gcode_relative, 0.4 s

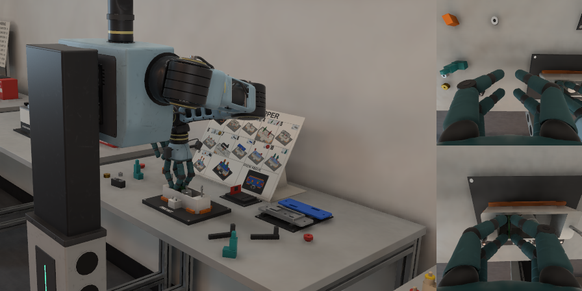R 333 121 888, 0 -2 -100, 1 -100 2, 4, tips 19 -11 130, 19 9 130, -19 10 131, -19 -10 131. L 387 265 943, -1 0 -100, 1 -100 0, 16, tips 19 17 130, 19 -15 130, -19 -15 130, -19 15 130. Base. Camera -663 -1141 1422, 66 71 -25, 74 -67 4

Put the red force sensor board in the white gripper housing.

T1 G91 G1 X14.6 Y-27.8 Z38.7 A0.0 B0.0 C8.0 S14.2
T1 M100 (thumb) -0.2 -0.7 0.8
T1 M100 (index) 0.0 1.8 0.7
T1 M100 (middle) 0.0 1.1 -0.1
T1 M100 (ring) 0.0 -1.6 -0.1
T2 G91 G1 X29.8 Y-45.2 Z-11.0 A0.0 B0.0 C0.0 S12.6
T2 M100 (thumb) 0.0 0.7 0.0
T2 M100 (index) 0.0 -0.1 -0.2
T2 M100 (middle) 0.0 0.6 -0.2
T2 M100 (ring) 0.0 0.3 -0.2
